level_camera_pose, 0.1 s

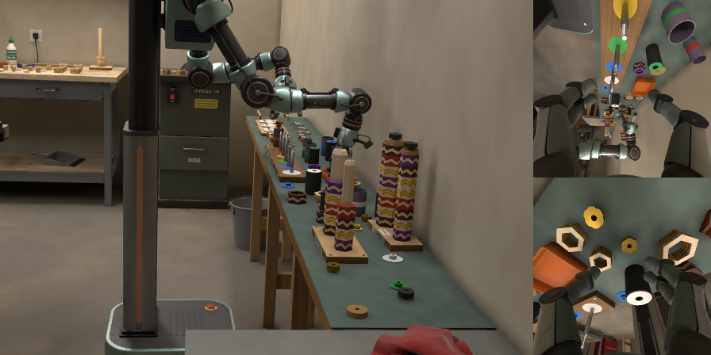R 253 513 2192, -19 98 10, -44 0 -90, 61, tips 0 -40 145, 12 39 147, -12 39 146. L 99 400 2612, 14 82 -56, 97 0 25, 72, tips 0 45 145, 12 -44 147, -12 -44 147. Base. Camera 594, 1 24 97, 100 -5 0
R563628798481598510456500410061t500500500i500500500m500500500 L525600903514582444597500525072t500500500i500500500m500500500 B500500500

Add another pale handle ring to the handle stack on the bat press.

R564630807482598511449500414062 L525600903515582444597500525073i500499500
